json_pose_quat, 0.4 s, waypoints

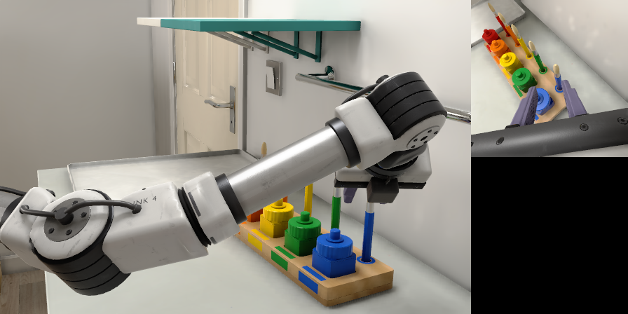R 845 -236 156, 31 68 -66, 91 -41 0, 39. Base. Camera 414 -840 402, 35 90 -26, 93 -36 1
{"arm": {"position": [0.845, -0.236, 0.156], "rotation": [0.223, -0.765, -0.497, -0.345], "gripper": 0.039}, "base": [0.000, 0.000, 0.000]}

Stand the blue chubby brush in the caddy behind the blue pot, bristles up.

{"arm": {"position": [0.803, -0.242, 0.212], "rotation": [0.177, -0.794, -0.514, -0.273], "gripper": 0.050}}
